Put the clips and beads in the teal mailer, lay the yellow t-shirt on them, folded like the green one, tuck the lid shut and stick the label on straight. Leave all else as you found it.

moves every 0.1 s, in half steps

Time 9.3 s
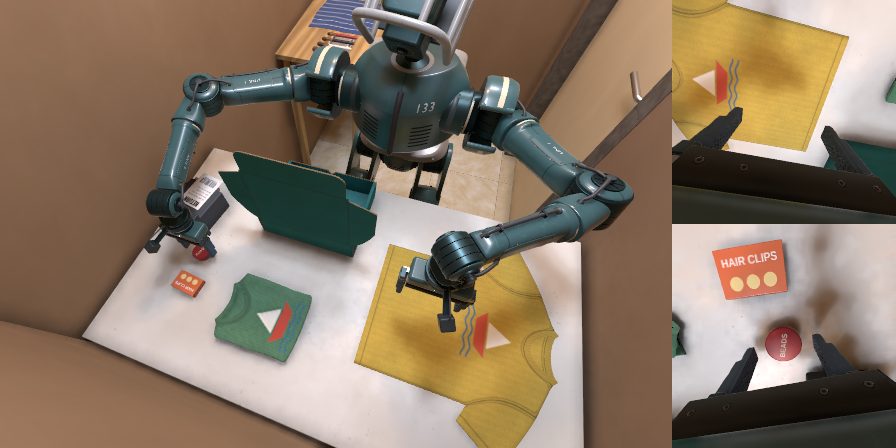C561 R394702344497600492406500534077e409634421 L542668298500600500406500534110e609623328

hold
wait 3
R500502500
R500506500
R500508500
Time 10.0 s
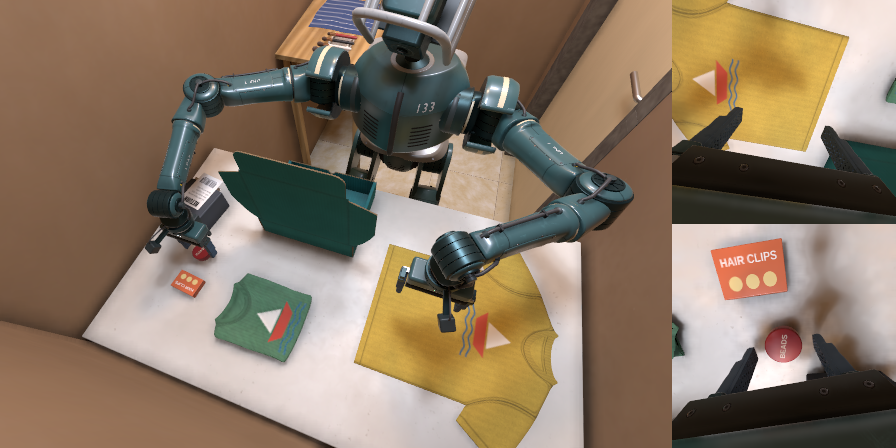C561 R394703344497600492406500534077e409634421 L542668298500600500406500534110e609623328

R500506500
R500506500
R500508500
R500508500
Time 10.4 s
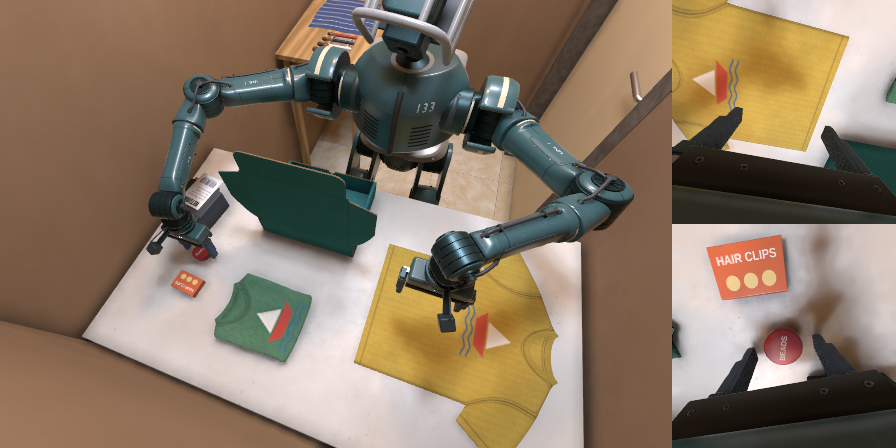C561 R394704344497600492406500534077e409635421 L542668298500600500406500534110e609623328

R500506500
R500506500
R500506500
R500506500
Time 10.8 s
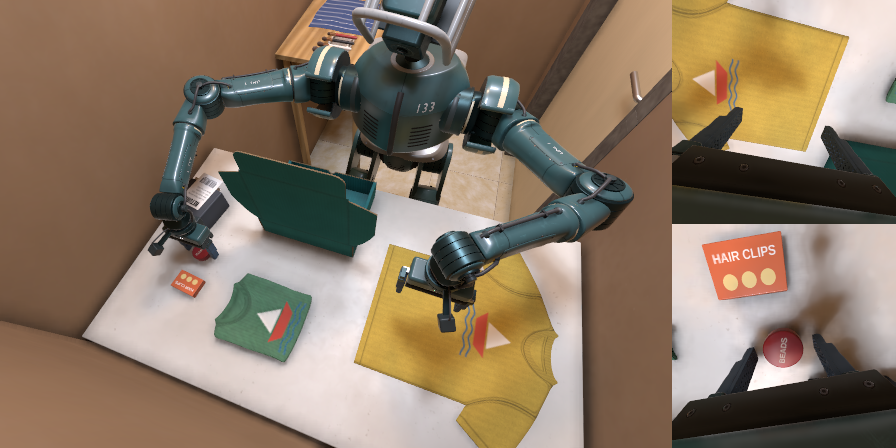C561 R394706344497600492406500534077e409635421 L542668298500600500406500534110e609623328

R500508500
R500508500
R500506500
R500500500
hold
